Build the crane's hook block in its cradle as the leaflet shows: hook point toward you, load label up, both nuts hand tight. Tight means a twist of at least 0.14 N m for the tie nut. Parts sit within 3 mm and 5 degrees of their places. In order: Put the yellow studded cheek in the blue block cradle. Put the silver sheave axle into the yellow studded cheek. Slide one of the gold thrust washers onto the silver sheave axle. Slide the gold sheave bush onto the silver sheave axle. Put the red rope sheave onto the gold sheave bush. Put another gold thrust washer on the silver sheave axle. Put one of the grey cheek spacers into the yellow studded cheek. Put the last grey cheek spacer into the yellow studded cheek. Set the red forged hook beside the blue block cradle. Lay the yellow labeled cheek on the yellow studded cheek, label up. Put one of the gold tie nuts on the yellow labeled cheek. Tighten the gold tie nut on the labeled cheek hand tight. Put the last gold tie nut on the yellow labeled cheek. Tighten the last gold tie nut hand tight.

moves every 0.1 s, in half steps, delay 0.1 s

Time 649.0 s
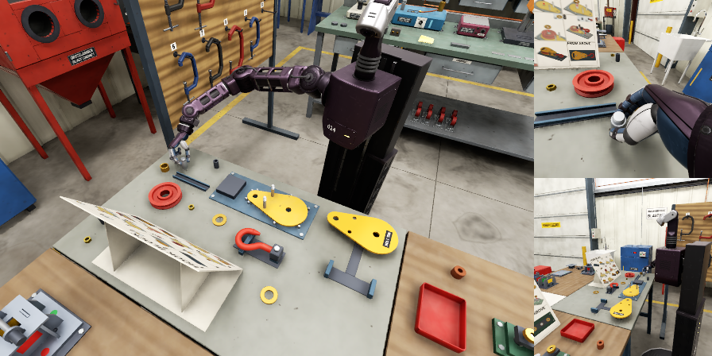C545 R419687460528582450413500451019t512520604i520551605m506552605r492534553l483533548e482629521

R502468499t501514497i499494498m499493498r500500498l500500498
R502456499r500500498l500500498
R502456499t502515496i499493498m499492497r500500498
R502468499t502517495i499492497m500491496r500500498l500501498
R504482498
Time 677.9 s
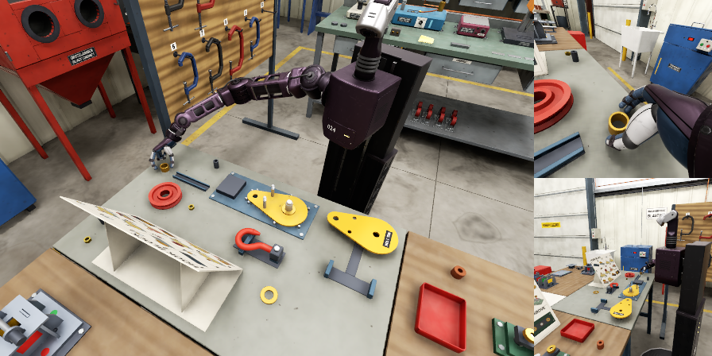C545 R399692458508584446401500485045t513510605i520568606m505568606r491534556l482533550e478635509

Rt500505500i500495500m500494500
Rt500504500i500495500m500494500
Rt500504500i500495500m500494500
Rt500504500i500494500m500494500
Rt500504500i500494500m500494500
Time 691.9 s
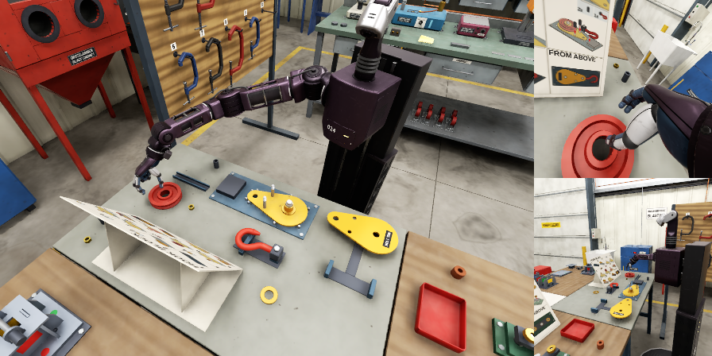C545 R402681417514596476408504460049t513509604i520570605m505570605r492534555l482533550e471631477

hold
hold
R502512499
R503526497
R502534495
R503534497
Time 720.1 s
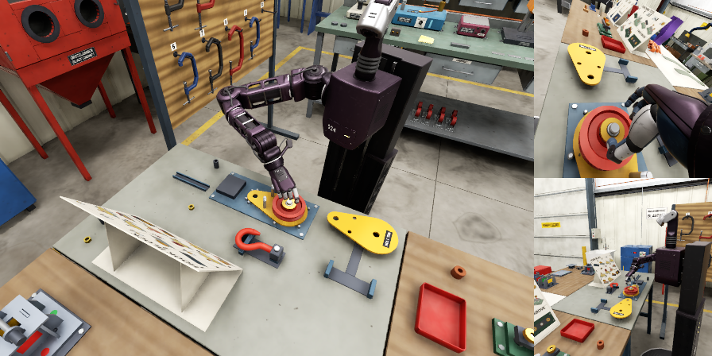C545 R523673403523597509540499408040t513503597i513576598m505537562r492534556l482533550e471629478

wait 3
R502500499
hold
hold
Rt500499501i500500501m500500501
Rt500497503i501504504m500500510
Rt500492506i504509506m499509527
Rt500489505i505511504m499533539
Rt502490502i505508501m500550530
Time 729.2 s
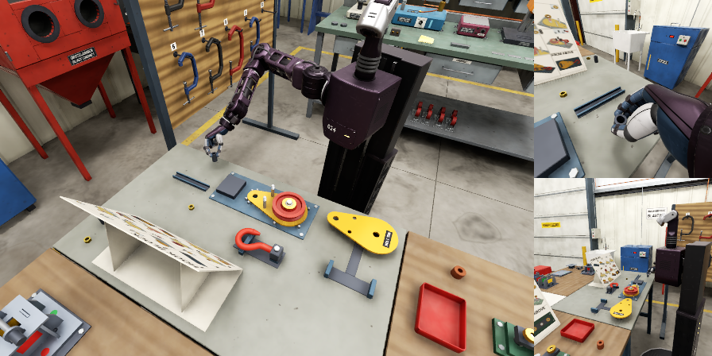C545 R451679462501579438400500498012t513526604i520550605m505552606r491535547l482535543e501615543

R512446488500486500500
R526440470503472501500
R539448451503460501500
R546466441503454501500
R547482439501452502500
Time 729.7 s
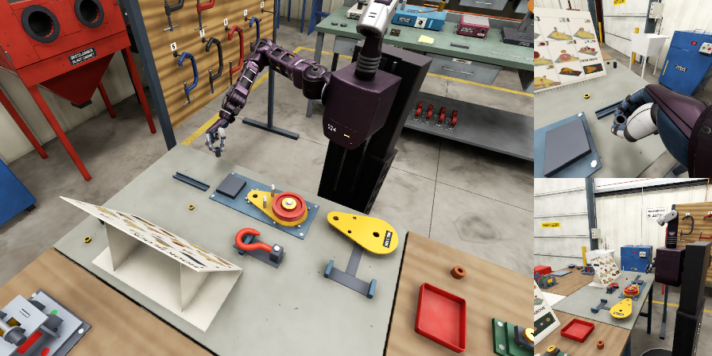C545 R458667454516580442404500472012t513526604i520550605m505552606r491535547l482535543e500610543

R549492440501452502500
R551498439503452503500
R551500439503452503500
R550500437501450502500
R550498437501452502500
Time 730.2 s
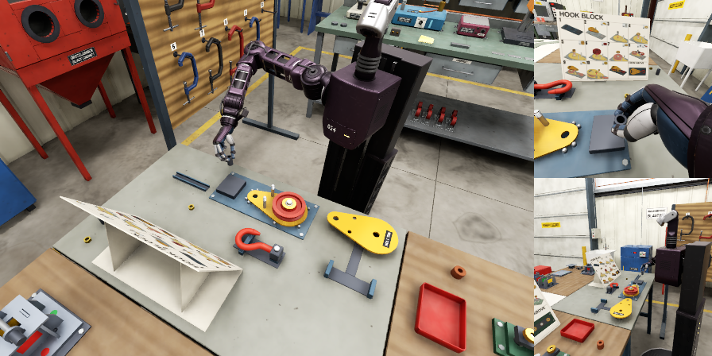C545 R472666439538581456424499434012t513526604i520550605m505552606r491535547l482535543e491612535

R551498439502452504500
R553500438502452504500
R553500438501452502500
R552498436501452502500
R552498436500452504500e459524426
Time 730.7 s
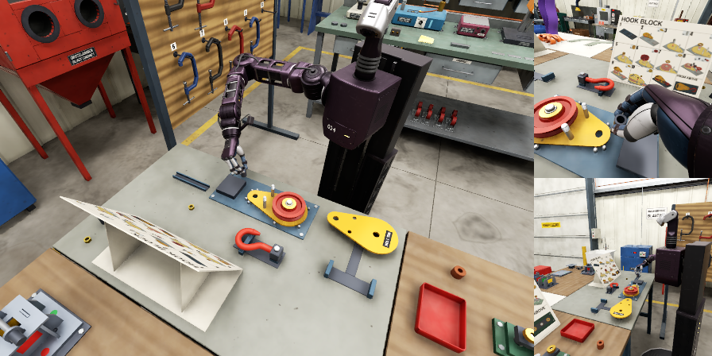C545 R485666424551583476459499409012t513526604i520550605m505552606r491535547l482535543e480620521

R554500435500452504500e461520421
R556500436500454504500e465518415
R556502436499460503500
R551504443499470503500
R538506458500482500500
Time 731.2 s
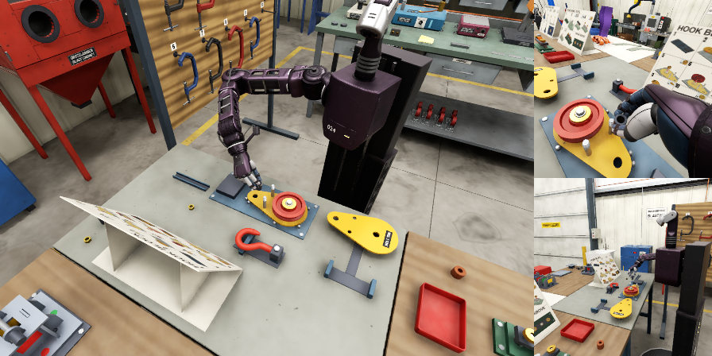C545 R499667408554584495495498400012t513526604i520550605m505552606r491535547l482535543e472625500

R524508476500492500500t502516495r500501500
R513506490
hold
hold
R502500499
hold
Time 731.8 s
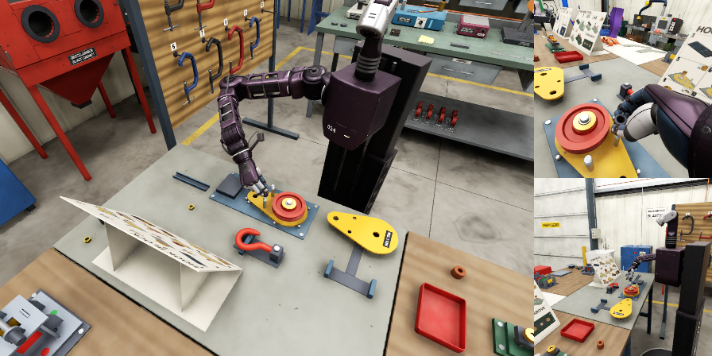C545 R502668405554584497499498400012t513526605i520550605m505552606r491536547l482535543e471626495

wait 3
R503498501
hold
hold
R504500500
hold
hold
R502498499501500506500
R501500497501500513500
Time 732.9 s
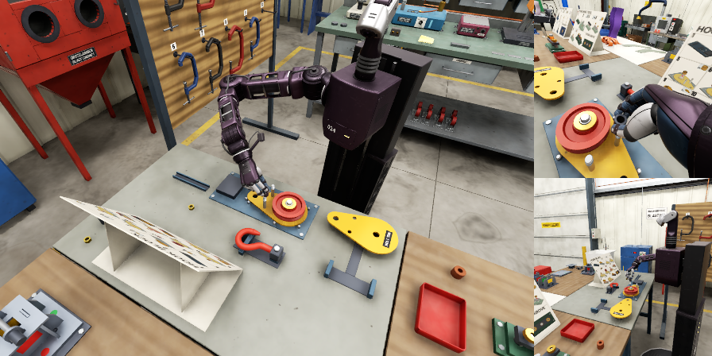C545 R502668405553585497499498400012t513526605i520550605m505552606r491536547l482535543e471626495

R503504497501500511500
R504508498
R503510501
R503508501
R502508499
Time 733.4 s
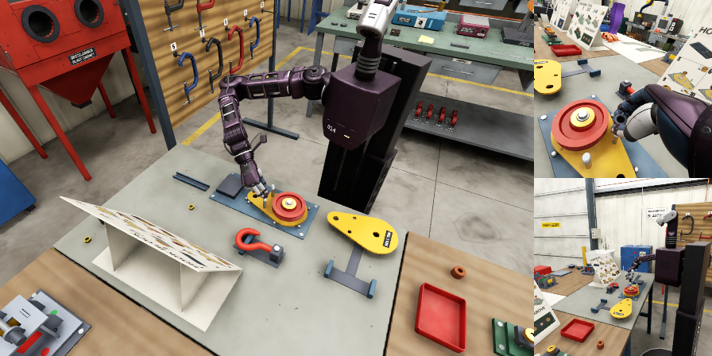C545 R502670405549587498499498400012t513526605i520550605m505552606r491536547l482535543e471626495

R502508499
R502508499
R502506499
R502504499
hold
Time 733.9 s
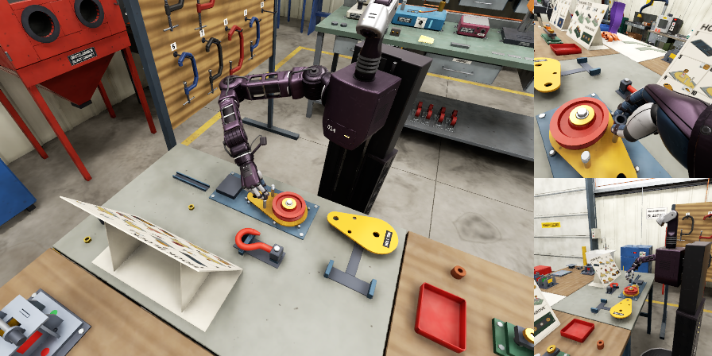C545 R502672405549587497499498400012t513526605i520550605m505552606r491536547l482535543e471627495

hold
hold
R503516501
R503536501
R502546499
R502544499
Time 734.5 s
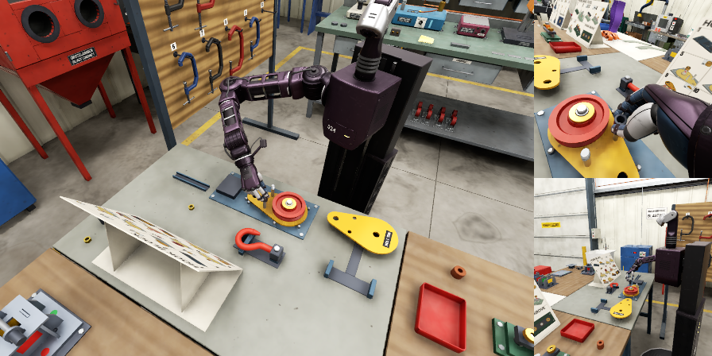C545 R502677405549587498499498400012t513526604i520550605m505552606r491536547l482535543e472630494

R502530499
R504518500
R503512501
R502510499
hold
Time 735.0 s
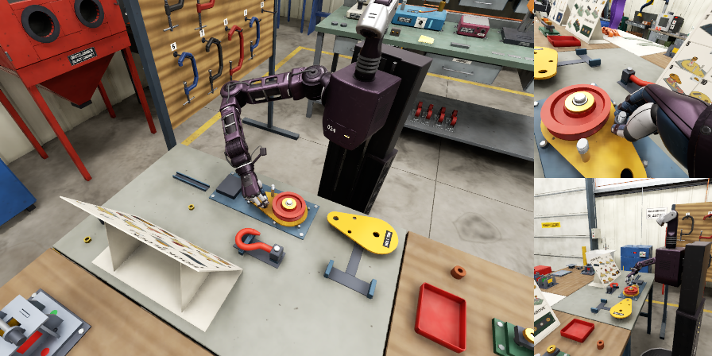C545 R502683405549587497499498400012t513526604i520550605m505552606r491536547l482535543e473633494

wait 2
Rt501508498i499496499m500495498
Rt501500500i500499500m500499500
Rt500498500i500502500m500502500
Rt500496500i500504500m500504500
Rt500491499i501512499m500510499r500500501l500500501
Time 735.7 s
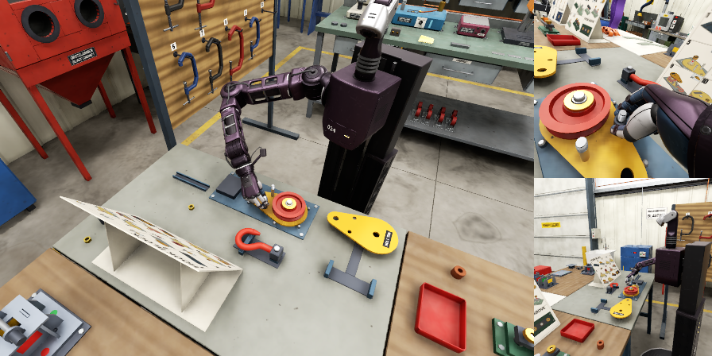C545 R502684405549587498499498400016t513524605i521551606m505554606r491536547l482535543e473633494

Rt500490500i500513500m500511500r500497503l501498502
Rt499494500i499509500m500507500r500498505l500498504
Rm500502500r500499503l500499503
Rr500500502
Rr500500502l500500501
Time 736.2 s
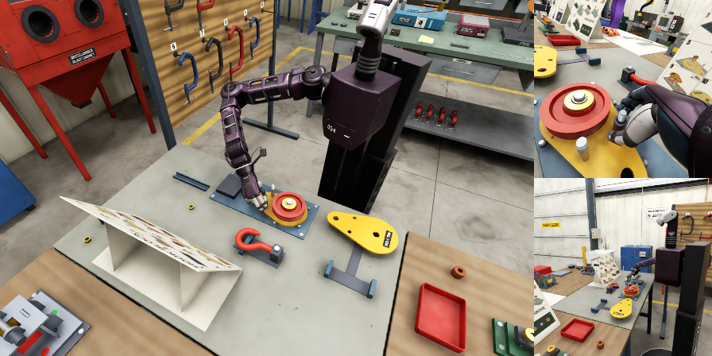C545 R502684405549587498499498400037t512515605i520564605m505564606r492534552l482533547e473633494

Rl500500501
Rr500500502l501500501
R503496501r500500502l501500501
R503490501l500500501
R502474499r500500502l500500501
R502454499r500500501l500500501
R502436499e494466505
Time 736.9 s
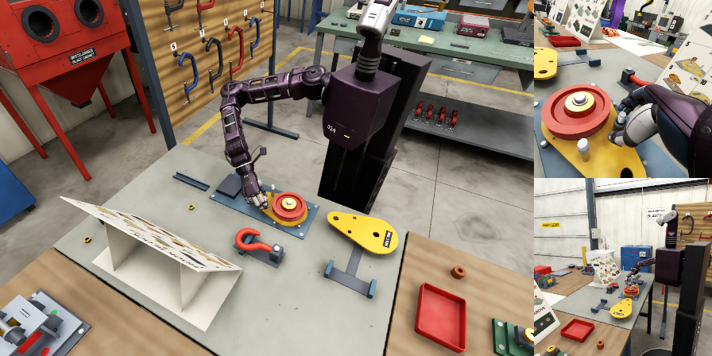C545 R502680405549587498499498400037t512515605i520564605m505564606r492534555l482533549e472631494

R504428498l500500501
R504436498
R503452501
R502470499
R502486499
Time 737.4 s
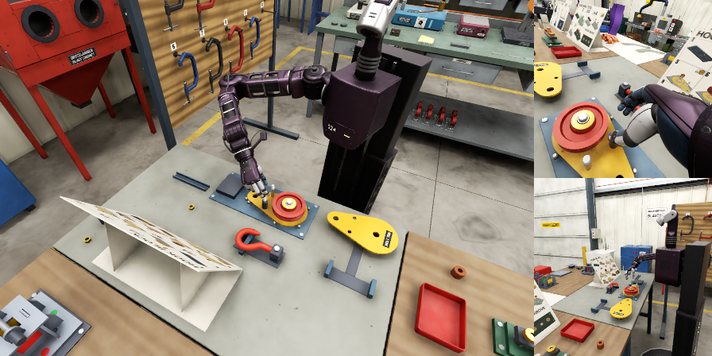C545 R502665405549587497499498400037t512515605i520564605m505564606r492534555l482533550e471624495

hold
R502498499
hold
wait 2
B501497501
B502490506
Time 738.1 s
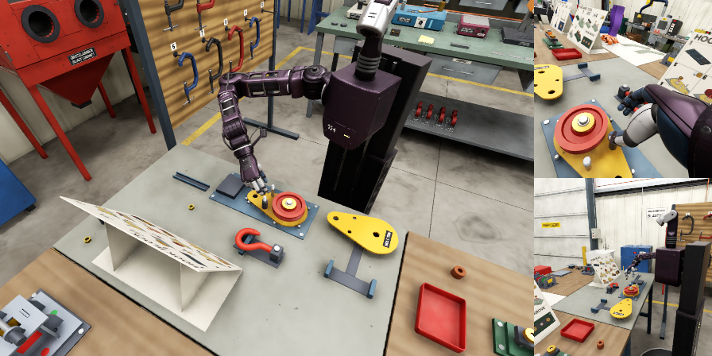C545 R501664405549587498499498400037t512515605i520564605m505564606r492534555l482533550e471624495

B504478513
B507467520
B510457526
B512450530
B513445533
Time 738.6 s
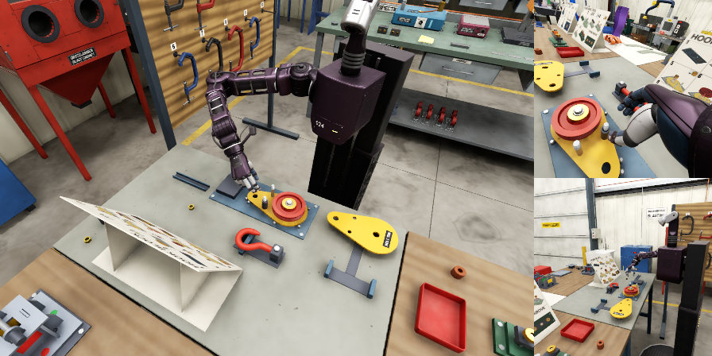C545 R491664409549587501506498400037t512515605i520564605m505564606r492534555l482533550e453624497

B513443535
R504500498 B513442535
B513445533
B512450530
B510458526
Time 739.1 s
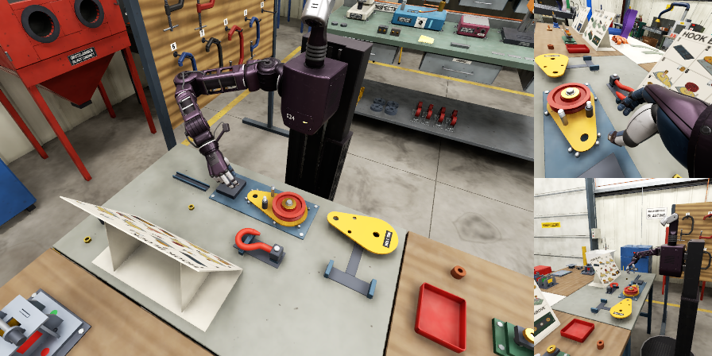C545 R472664413549587507518498402037t512515605i520564605m505564606r492534555l482533550e425624495

B507466520
B505478513
B502490506
hold
hold
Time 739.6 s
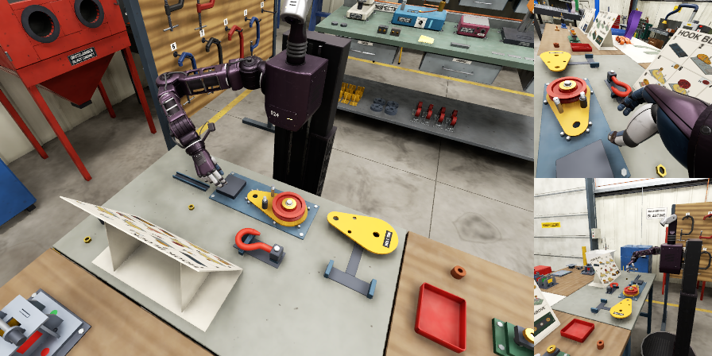C545 R466664414548587509523498403037t512515605i520564605m505564606r492534555l482533550e415624494

hold
hold
hold
hold
hold
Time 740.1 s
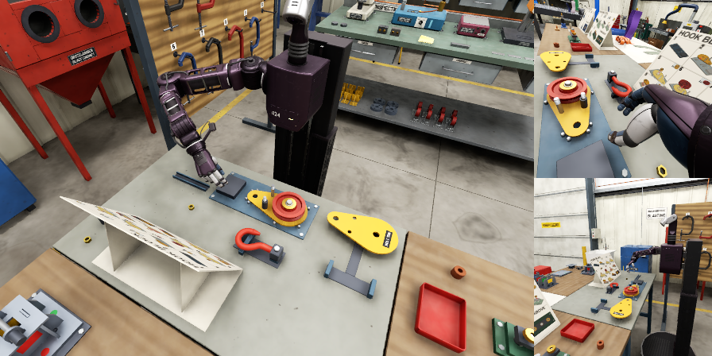C545 R466664414548587509523498403037t512515605i520564605m505564606r492534555l482533550e415624494

R476498496500502500500t500499500i500501500m500501500
R444494493500508500500
R413494492501524497500
R397492488501540497500
R391494489500550496500
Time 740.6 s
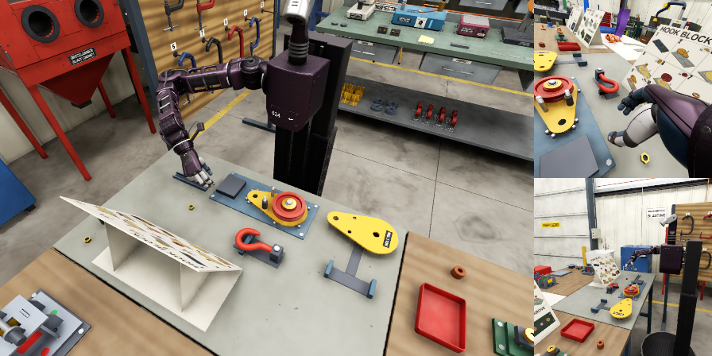C545 R450663412550586502507498400039t512514605i520565605m505565606r492534555l482533550e415623500

R393494488500554496500
R394496490500556496500
R396498489500556496500
R396498489498556496500
R396500489498556496500e500488509
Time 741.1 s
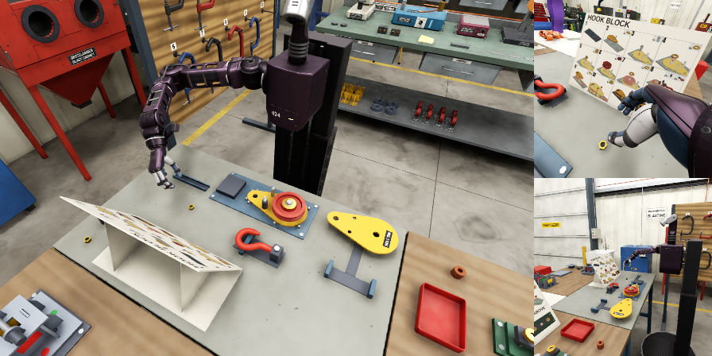C545 R422662408550584477459499409039t512514605i520565605m505565606r492534555l482533550e415621506

R396500489498556496500
R397500488498556496500
R399506487497556497500
R399510487497556499500
R399518487497558499500
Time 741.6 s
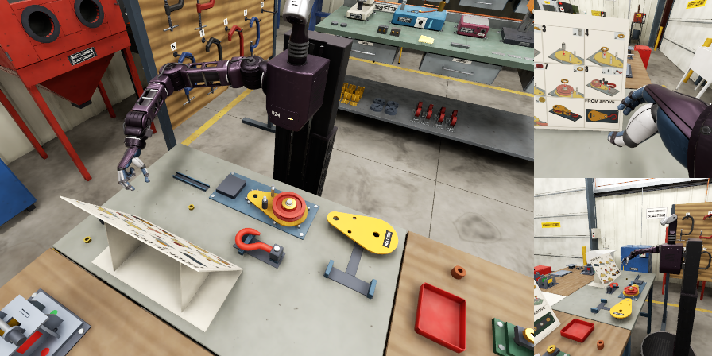C545 R394663405536581454421500439039t512514605i520565605m505565606r492534555l482533550e415621504

R404526487495556498500
R406536487495554498500
R410542487496548500500
R419542487498538501500
R435536488498526501500
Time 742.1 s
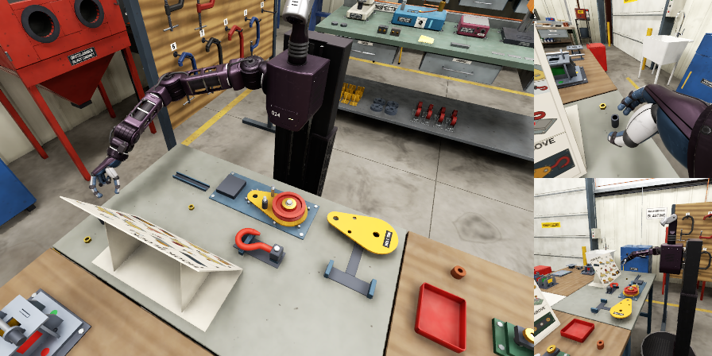C545 R369672402514579441403501478039t512514605i520565605m505565606r492534555l482533550e415626493

R456524492499514503500
R473514495499506503500
R488506497
R497502499
hold
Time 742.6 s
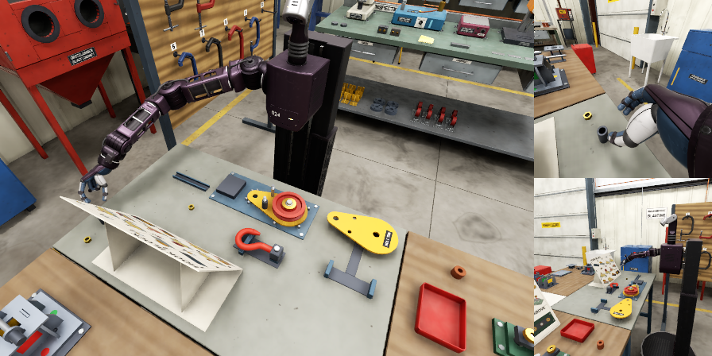C545 R361676400510579439401500484039t512514605i520565605m505565606r492534555l482533550e417629487

hold
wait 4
R504496500
hold
hold
hold
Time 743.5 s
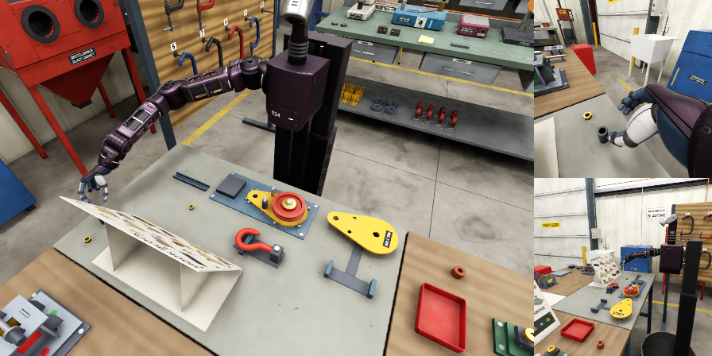C545 R362676400510579439401500484039t512514605i520565605m505565606r492534555l482533550e417629487

R507514490
R510530480
R513538472502500499500e511516462
R512536473e511510462
R509532476500502500500e514518463
R507532481e515520466
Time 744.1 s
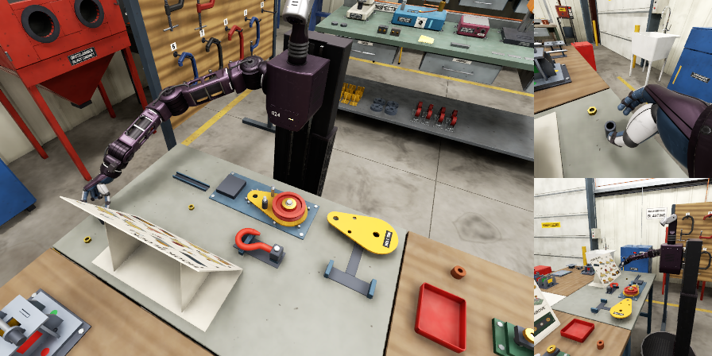C545 R363684395510579440401501484039t512514605i520565605m505565606r492534555l482533550e419633478

R505524487
R505514491
hold
hold
hold
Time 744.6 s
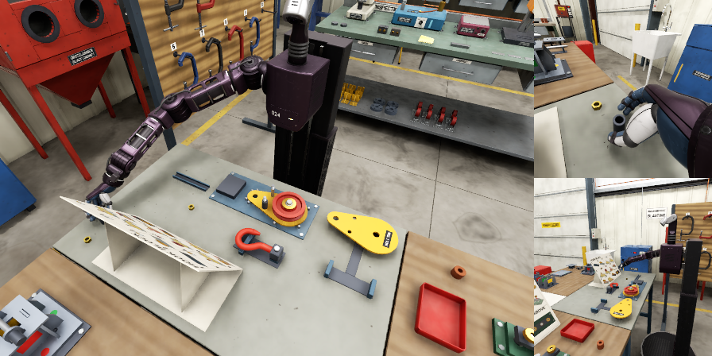C545 R364689392510579440401501484039t512514605i520565605m505565606r492534555l482533550e421635474

hold
Rt500505500i500495500m500494500
hold
Rt500505500i500495500m500494500
Rt500505500i500495500m500494500
Rt500505500i500495500m500494500
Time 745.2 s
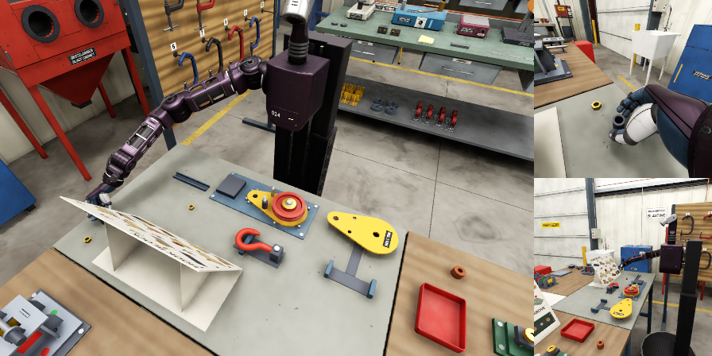C545 R364689392510579440401501485026t513520605i520559605m505558606r492534555l482533550e421635474

Rt500505500i500495500m500494500
Rt500505500i500495500m500494500
Rt500505500i500495500m500494500
Rt500500499i500494500m500499499
Ri500494500
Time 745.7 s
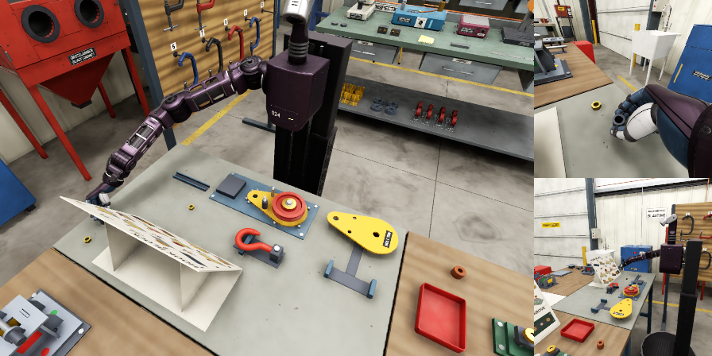C545 R364689392510579440401500485016t513523605i520551606m505552607r492534555l482533550e421635474

Rt500506499i500499499m500496498
Rt501513498i499498499m500493498r500500499l501500499
Rt501516496i499497498m500492497r500500497l501500498
R502492499t501514496i499495498
R502484499l501500498
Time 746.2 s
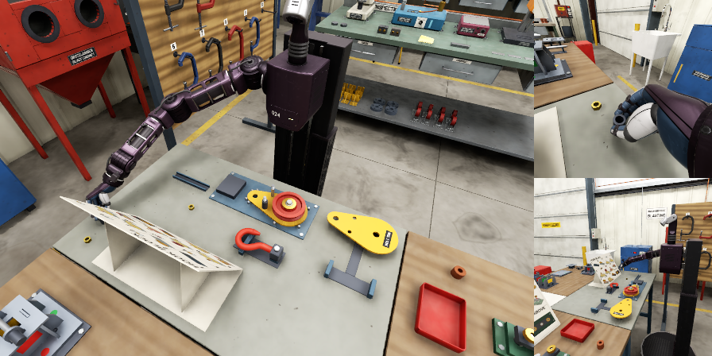C545 R364689392510579440401501485013t513525605i520550605m506552606r492534553l482533548e421635474

R504462500t501512497m499491497r500500498l500500498
R505440502r500500498
R512418508
R524414518t501513496r500500498l500501498
R549434539t501515496m499491496r500500498
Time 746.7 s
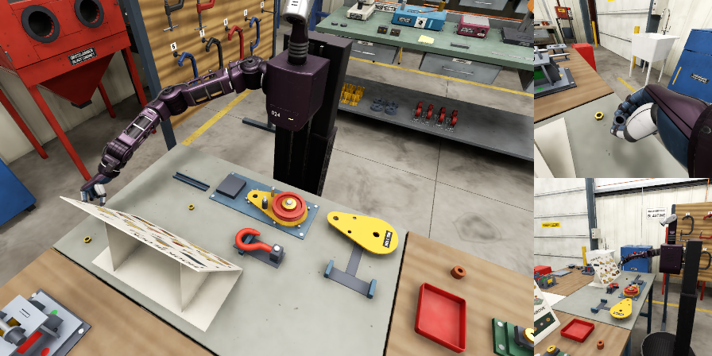C545 R366674393509579440401500485013t513524605i520550605m505551606r492533551l482533546e417628482

R571466558t501517495i499494498m499490495r500500498l500501498
R574488560r500501498l500501498e490484588
R566496551
R550500536
R535500523r500501499
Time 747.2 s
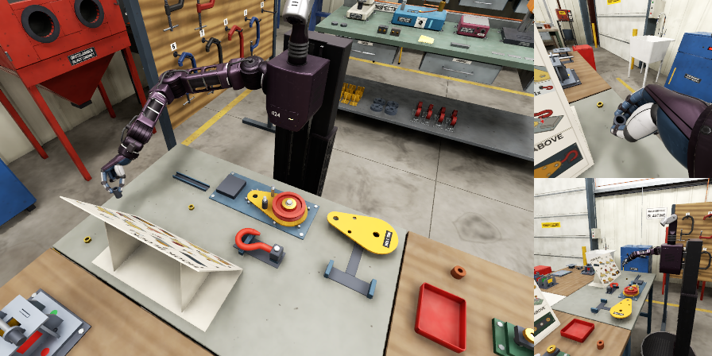C545 R381669406509579439401500485013t513525605i520550605m504551606r492534548l482535543e415624502

R519502513
hold
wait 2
R504498500
B500501500
B498506499
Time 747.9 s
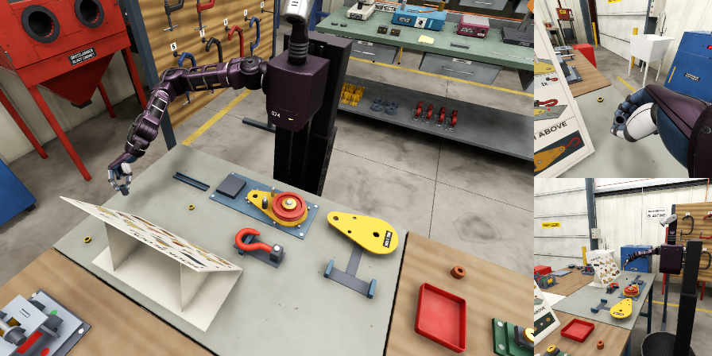C545 R383669408510579440401500485013t513525605i520550605m504551606r492535547l482535543e415624504

B496516499
B493528498
Rt500516495m500489495r499501499 B490540497
B488549496
Rt499512497i499496499m501491496 B487556495
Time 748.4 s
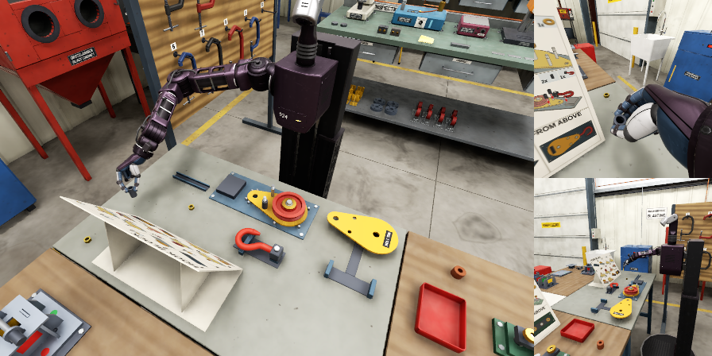C545 R396669405509579439401501485013t513525605i520550605m504551606r491536547l482535543e431624499

B485561494
B484565494
Rm499492496 B484566495
B484565495
B485561495
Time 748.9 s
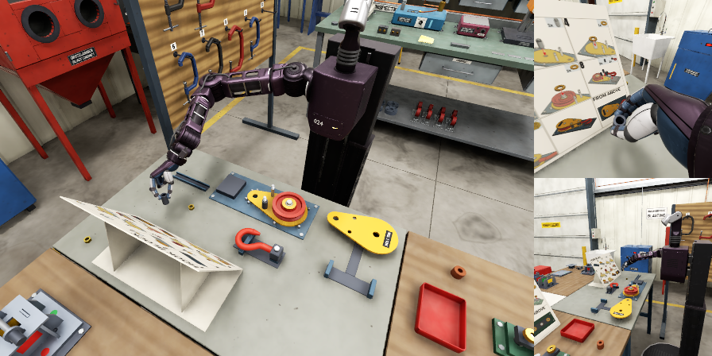C545 R426669396508579439401500487013t512524605i520549605m506551606r491536547l482535543e464624490

B487554495
B488547496
B490538497
B493527498
B497514498
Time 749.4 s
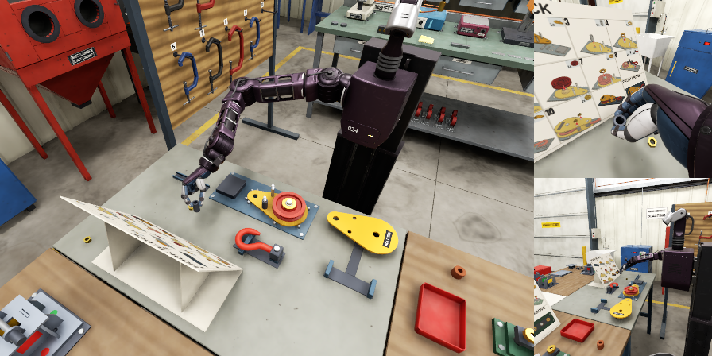C545 R449669390507579439401500489013t512524605i520549605m506551606r491536547l482535543e486624484

hold
hold
Rt501513496i500498499m499491496
hold
hold
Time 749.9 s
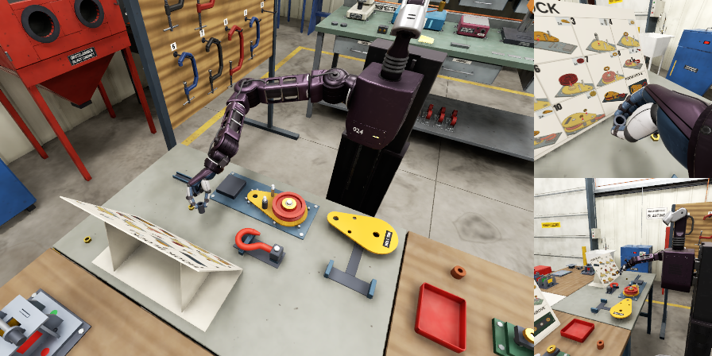C545 R450670389507579439401501489013t512524605i520550605m505551606r491536547l482535543e487624484

hold
hold
hold
R522490514500496500500
R545482530501490502500
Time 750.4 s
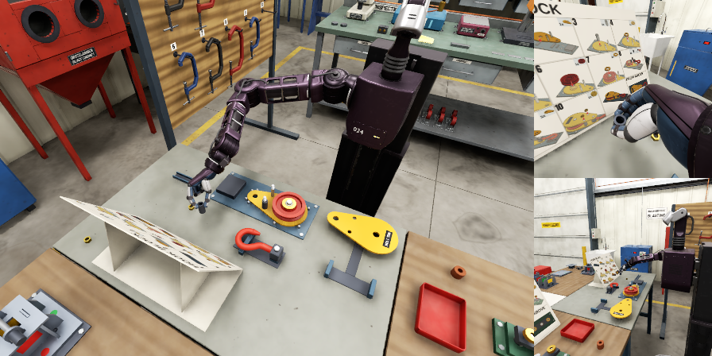C545 R451669389507579439401501489013t512525605i520550605m505551606r491536547l482535543e487624485

R564480548503478501500
R573486559503466503500t501514496i499496499m500490495
R578492568503460503500t501515496i499495499m500489495
R579496569503456503500t501517495i499494498m499488494
R579498569505454502500
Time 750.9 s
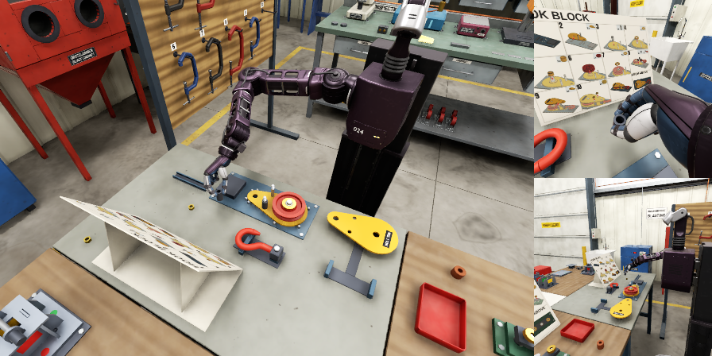C545 R468666403520581444406499465013t513524605i520550605m506551606r491536547l482535543e491618504

R579500567504454505500
R584500562504454505500
R588498552503454503500
R591498526503456503500
R592500499502460504500
